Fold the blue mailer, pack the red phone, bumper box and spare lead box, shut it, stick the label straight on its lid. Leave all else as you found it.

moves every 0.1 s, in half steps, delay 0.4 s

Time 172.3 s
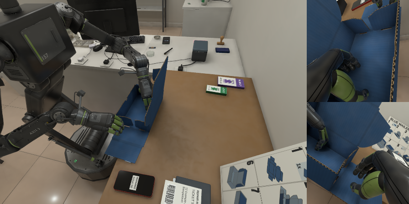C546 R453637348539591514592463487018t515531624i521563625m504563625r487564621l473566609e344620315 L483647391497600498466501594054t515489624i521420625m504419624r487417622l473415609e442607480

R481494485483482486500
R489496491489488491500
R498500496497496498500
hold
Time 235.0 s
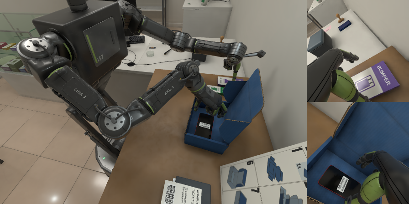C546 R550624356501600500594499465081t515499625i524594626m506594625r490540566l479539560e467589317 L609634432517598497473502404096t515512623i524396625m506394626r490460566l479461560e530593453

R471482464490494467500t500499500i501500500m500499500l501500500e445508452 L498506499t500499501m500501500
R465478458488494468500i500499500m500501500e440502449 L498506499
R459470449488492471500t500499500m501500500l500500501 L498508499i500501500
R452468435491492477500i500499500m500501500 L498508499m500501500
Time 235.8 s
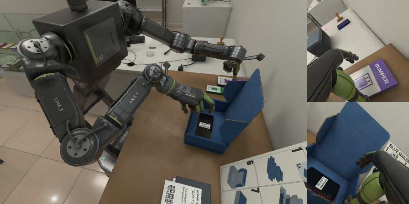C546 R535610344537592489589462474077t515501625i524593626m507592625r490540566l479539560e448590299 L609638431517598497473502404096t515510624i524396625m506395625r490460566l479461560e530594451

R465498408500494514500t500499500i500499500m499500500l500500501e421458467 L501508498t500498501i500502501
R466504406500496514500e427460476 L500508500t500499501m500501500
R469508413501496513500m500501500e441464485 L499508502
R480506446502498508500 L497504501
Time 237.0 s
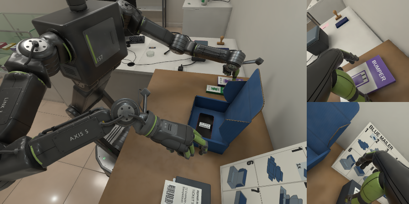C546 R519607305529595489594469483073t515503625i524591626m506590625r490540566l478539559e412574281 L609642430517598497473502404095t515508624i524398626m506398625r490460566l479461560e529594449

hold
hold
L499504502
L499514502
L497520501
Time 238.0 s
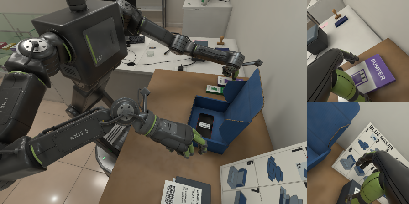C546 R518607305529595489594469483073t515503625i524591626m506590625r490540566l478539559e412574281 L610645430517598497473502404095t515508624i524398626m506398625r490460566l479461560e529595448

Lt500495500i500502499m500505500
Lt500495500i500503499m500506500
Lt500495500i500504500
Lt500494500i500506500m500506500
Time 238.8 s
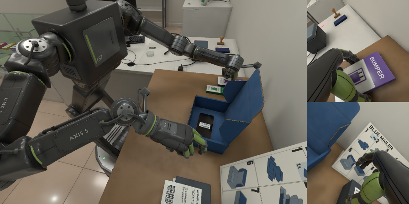C546 R518607305529595489594469483073t515503625i524591626m506590625r490540566l478539559e412574281 L609647430517598498473502404082t515501624i524404625m507404625r490460566l479461560e529595447

Lt501467498i499516500m499514499r500500497l501500497
Lt502455493i499522499m499521497r500500497
Lr500500497l501499497
Lt503457492i499522499m499521497r500500497
Lr500500497l500500498
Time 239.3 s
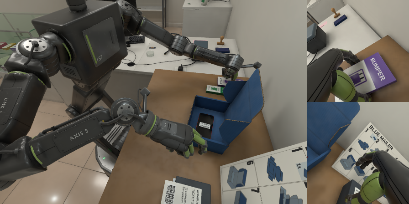C546 R518607305529595489594469483073t515503625i524591626m506590625r490540566l478539559e412574281 L609647430517598497473502404076t515499624i524408625m507408625r490460566l478461560e529595447

L499492502r500500497l500500498
L498484503
L492464504r500499497l500499498
L481442507
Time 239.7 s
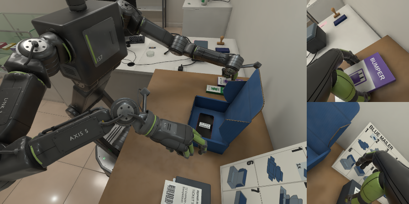C546 R518607305529595489594469483073t515503625i524591626m506590625r490540566l478539559e412574281 L609647430517598497473502404072t515496625i524409625m506409625r490460562l479460556e529595447

L468438505500508500500
L453456503500522500500m500521497r500499499l500499498
L442470498500534500500
L440474497499538502500
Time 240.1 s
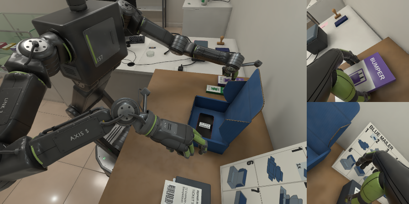C546 R519608305529595489594470483073t515503625i524591626m506590625r490540566l478539559e412574281 L609644430517598497473502404072t515496625i524409625m506409625r490460559l479460553e529595449

L439476494499538502500t502458492i498522499r499499499
L440476489502538501500e484506557
L439476487502536501500e487500549
L439476484499536502500
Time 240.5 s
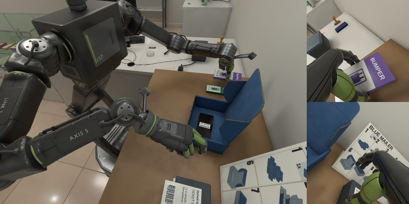C546 R518607305529595489594469483073t515503625i524591626m506590625r490540566l478539559e412574281 L601634430518598496462503407072t515496625i524409625m507409625r490459557l478459552e526600462

L441476480499538502500
L442476476499538502500
L442478472499536502500
L440480468499536502500
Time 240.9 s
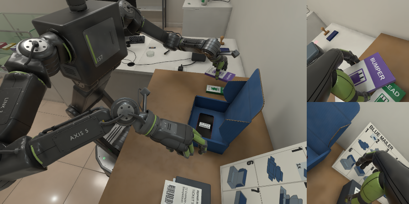C546 R518607305529595489594469483073t515503625i524591626m506590625r490540566l478539559e412574281 L587629428515598491435503424072t515496624i524409625m507409625r490458556l478458551e522602475

L439478465500538500500
L441478462500538500500
L443480456499536502500e505496496
L443482448499536502500e508496488
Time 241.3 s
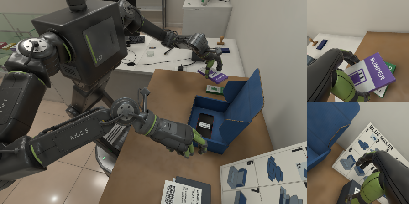C546 R518607305529595489594469483073t515503625i524591626m506590625r490540566l478539559e412574281 L574624422512598487416503445072t515496624i524409625m507409625r490458556l478458551e519602482

L445482442500538500500
L446482436500538500500
L449484428499536502500
L452486421499536502500
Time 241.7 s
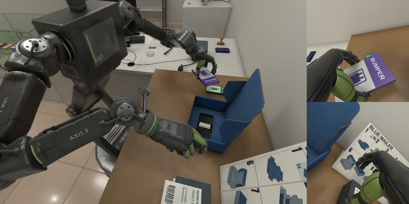C546 R518607305529595489594469483073t515503625i524591626m506590625r490540566l478539559e412574281 L561620413508598484404503471072t515496624i524409625m507409625r490458556l478458551e519602483

L456486414500536500500
L463488407498534499500e516498429
L473492399498530499500e514496423
L488496399500524500500e510494418
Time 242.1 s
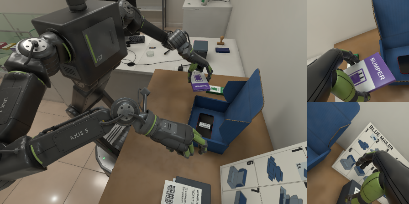C546 R518607305529595489594469483073t515503625i524591626m506590625r490540566l478539559e412574281 L549617398503599483400502499072t515496624i524409625m507409625r490458556l478458551e521603476

L502500398499520502500e506490418
L517502401497514501500
L520502425498508499500
L512500467t504458492r500499500
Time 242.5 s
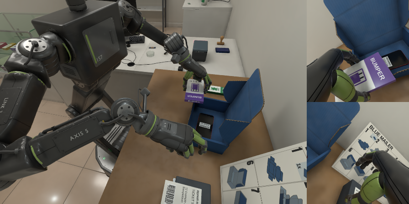C546 R518608305529595489594470483073t515503625i524591626m506590625r490540566l478539559e412574281 L541615378499599483403503524072t515496624i524409625m507409625r490458556l478458551e524603460

hold
hold
hold
hold
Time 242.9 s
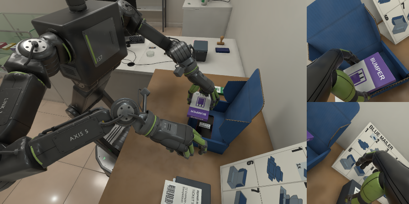C546 R518608305529595489594469483073t515503625i524591626m506590625r490540566l478539559e412574281 L544616357496599484406502535072t515496624i524409625m507409625r490458556l478458551e525600443

hold
L501500503
hold
hold
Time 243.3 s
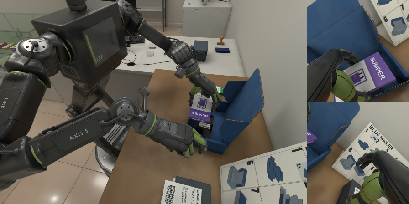C546 R518607305529595489594469483073t515503625i524591626m506590625r490540566l478539559e412574281 L544616356496599483406502535072t516496625i524409625m507409625r490457556l478458551e525600443

hold
hold
L522524493
L541552484499500502500
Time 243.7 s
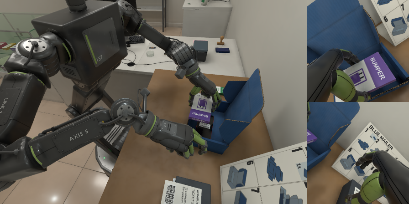C546 R518608305529595489594469483073t515503625i524591626m506590625r490540566l478539559e412574281 L544616356496599483406502535072t516496625i524409625m507409625r490457556l478458551e525600443

L537570488
L522576495
L507576500
L501572503e483522511
L499550502e490514508
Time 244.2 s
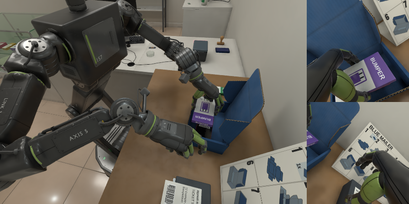C546 R518607305529595489594469483073t515503625i524591626m506590625r490540566l478539559e412574281 L549622354496598483406502535072t516496625i524409625m507409625r490457556l478458551e524602443

L501528503e493508503
L499516502e494506501
L499514502t501468496i499517500m499516498e496504502
Lt500489500i500506500m500506500
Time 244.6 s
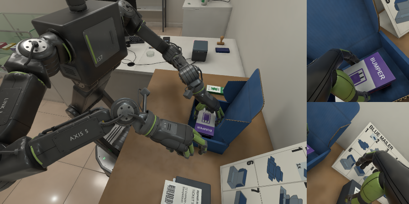C546 R518607305529595489594469483073t515503625i524591626m506590625r490540566l478539559e412574281 L552638353495598483406502535072t516496625i524409625m507409625r490457556l478458551e520607445

Lt500501500i500499500m500499500
Lt500502500i500497500m500497500
Lt500503500i500495500m500495500
Lt500510500i500493501m500490500r500501502l500502504
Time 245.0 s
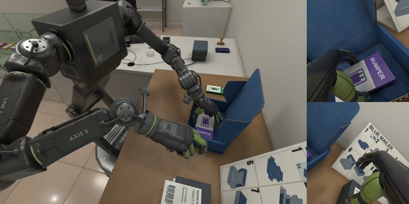C546 R518608305529595489594469483073t515503625i524591626m506590625r490540566l478539559e412574281 L552644353496598483406502535072t516496624i524409625m507409625r490457556l478458551e519608445

Lt500508500i500493500m500492500r500502506l500501503
Lt500503500i500499500m500499500r500501504l501502506
Li500501499l501501504
Li500499499r500500502l500500503
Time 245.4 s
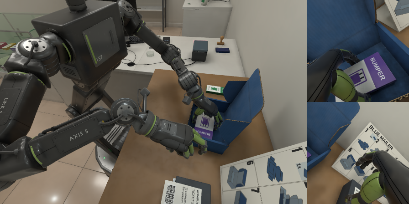C546 R518608305529595489594469483073t515503625i524591626m506590625r490540566l478539559e412574281 L552644353496598483406502535080t515500624i524405625m507405625r490457556l478458551e519608446

Li500497498l500500502
Li500497498r500500502
Li500496498r500500502
Lr500500502l501500501
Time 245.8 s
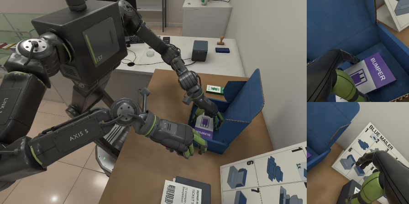C546 R518608305529595489594469483073t515503625i524591626m506590625r490540566l478539559e412574281 L552644353496598483406502535089t515507624i523404627m507400625r490459561l478461557e519608446

L498496503
L498482503r500501501
L501464503i501496498r500501501
L501444503i501496498
L499430502i501496498r500500501
L492422504i500496498
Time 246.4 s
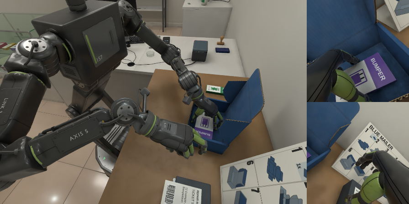C546 R518608305529595489594469483073t515503625i524591626m506590625r490540566l478539559e412574281 L552644353496598483406502535088t515506624i523405627m507401625r490459565l479461559e519608446

L483422508i500496498
L464430515i500496498e514480497
L449442524498502499500t500499500i500496498m500501500
L455462535498512492500i500496498
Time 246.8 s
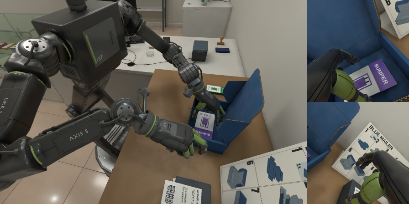C546 R518608305529595489594469483073t515503625i524591626m506590625r490540566l478539559e412574281 L552633353496598483406502535088t515506624i524405627m507401625r490460566l479461559e521605444

L471478541495524485500t500498500i501496498m500501500
L480488545495530482500i501496498
L485490548495532482500i501496498m500502500
L489490550497532483500i500496498
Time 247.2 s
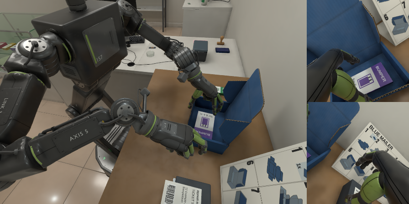C546 R518608305529595489594469483073t515503625i524591626m506590625r490540566l478539559e412574281 L545618356496598482406503535088t515506624i523405627m507401625r490460566l479461559e524601444

L495490552497530483500t500496500i500493498m500502500
L501492553498530484500t500487501i500498499m500506500r500500498l500500498
L507494555501532484500t500499500i500496498m500501500r500501500l500500501
L513498556501532484500i500497498r500500501l500500501
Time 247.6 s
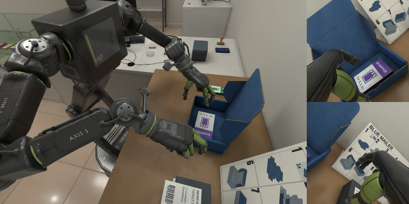C546 R518608305529595489594469483073t515503625i524591626m506590625r490540566l478539559e412574281 L540615365505598479417516553085t515504625i524405627m507402625r490460566l479461559e525602458

L518500557503532485500t499505499i501495498m500499500r500500501
L523502560506534487500i501495498
L528506559508534488500t500499500i501501498m500502500
L537510557508532491500t500493501i500495499m500504500r500500499l500500499
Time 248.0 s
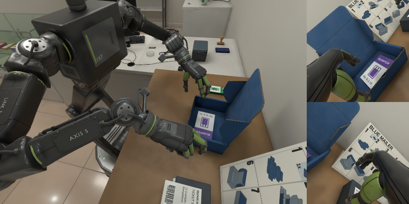C546 R518607305529595489594469483073t515503625i524591626m506590625r490540566l478539559e412574281 L540613376513596476434526571075t516496625i523406628m507407625r490460565l479461559e524598477

L542514556510534495500t500498500i500496498m500502500r500500499
L546518554512534496500i500500499r500499500
L548522551512532496500t500501499i500507499r500500501l501500500
L549524549513532499500t500495500i500500501m500503500r501500500
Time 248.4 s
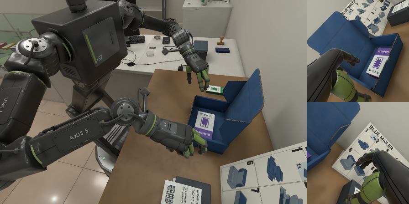C546 R518607305529595489594469483073t515503625i524591626m506590625r490540566l478539559e412574281 L546614388517596477457528586080t515501624i524405627m507406625r490460566l479461560e520588495

L553526547515534503500t500499500i500502500m500501500r500501500
L556532539517534504500t500497500m500501500
L556536532514534504500t500493500i500505499m500503500r499500498l500500499
L558540528514534507500t500501500i500501499m500501500r500499500l500500501
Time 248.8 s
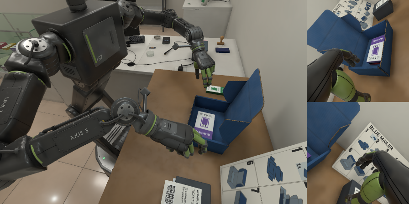C546 R519607305529595489594469483073t515503625i524591626m506590625r490540566l478539559e412574281 L556618400515597481481521596076t515498624i524405626m507408625r490460566l479461559e519579503

L559544527514532507500t500502500i500502499l500500501
L560546522513530509500i500502500r500500501
L557544518513530509500
L536528511509520504500
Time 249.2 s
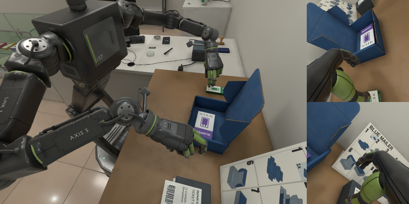C546 R519607305529595489594469483073t515503625i524591626m506590625r490540566l478539559e412574281 L568626410509599489505511599069t515493624i524408626m507410625r490460565l479461559e522580498

hold
hold
L498498503
hold
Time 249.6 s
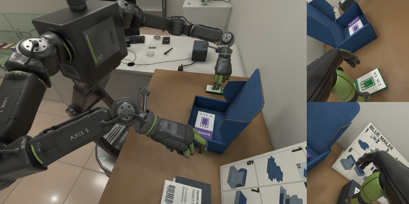C546 R519607305529595489594469483073t515503625i524591626m506590625r490540566l478539559e412574281 L581636415500600497528503596069t515495624i524410626m507411625r490460566l479461560e530584480

hold
L502510501
L506526502
L505530503
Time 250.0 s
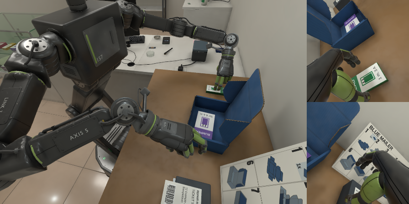C546 R518607305529595489594469483073t515503625i524591626m506590625r490540566l478539559e412574281 L583637416500600499531501595069t515495624i524411626m507411625r490460566l479461560e531583477

L502526501
L499522502
L497520501
L497512501
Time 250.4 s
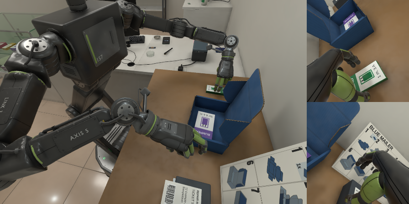C546 R519607305529595489594469483073t515503625i524591626m506590625r490540566l478539559e412574281 L584640416500600500531501595069t515495624i524411626m507411625r490460566l479461560e531585475

hold
hold
Lt500496500i500502500m500504500
Lt500495500i500504500m500505500
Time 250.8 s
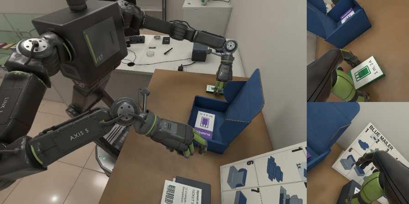C546 R519607305529595489594469483073t515503625i524591626m506590625r490540566l478539559e412574281 L584646416500600499531501595069t515495624i524411626m507411625r490460566l479461560e531587473

Lt500495500m500505500
Lt500496500i500504500m500505500
Lt500496500i500504500m500505500
Lt500496500i500504500m500505500
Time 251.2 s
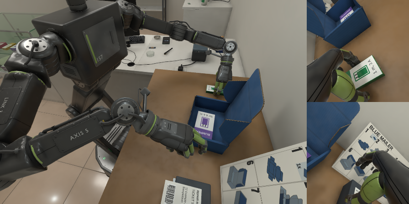C546 R519607305529595489594469483073t515503625i524591626m506590625r490540566l478539559e412574281 L584647416500600500531501595066t515493624i524412626m507413625r490460566l479461560e531587473

Lt500496500i500505500m500505500
Lt500501500i500505500m499500500
Li500505500m500499500
Lt500488499i500504499m500506499r500500499l500500499
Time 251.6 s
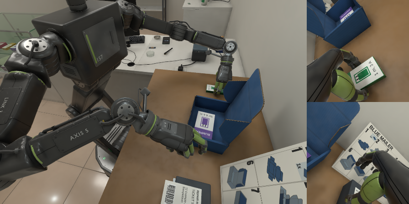C546 R519607305529595489594469483073t515503625i524591626m506590625r490540566l478539559e412574281 L584647416500600500531501595055t515488624i524417626m506419625r490460566l479461560e531587473

Lt502471495i499510498m500513497r500500497l500500497
Lt504459488i498517496m499519494l501500497
Li498519496m499519494r500500497
Lt503460488i498522496m500522494r500500497l501499497
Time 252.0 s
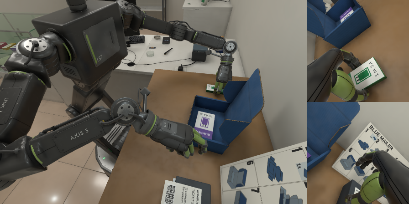C546 R519607305529595489594469483073t515503625i524591626m506590625r490540566l478539559e412574281 L584647416500600500531501595053t515489624i524421626m506420625r490460566l479461560e531587473

Lt503461488
Lr500500497l500500498
Lr500499497l500500498
hold
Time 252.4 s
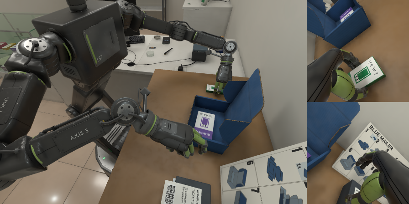C546 R519607305529595489594469483073t515503625i524591626m506590625r490540566l478539559e412574281 L584647416500600500531501595048t515484624i523421625m506421625r490460563l479461557e531587473

Lt503460487r500499498l500499498
hold
L497496498
Lm499521493r500499499l500499499
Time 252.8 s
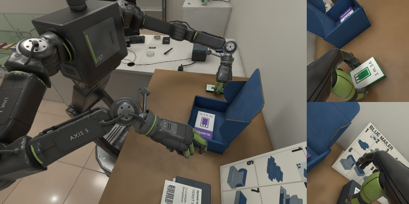C546 R519607305529595489594469483073t515503625i524591626m506590625r490540566l478539559e412574281 L584647416500600500531501595047t515485624i523422625m507422625r490460559l479460553e531587473

L497498501
hold
Lr499499499
L497492501
L497482501e505488503
L494464501
L488440504
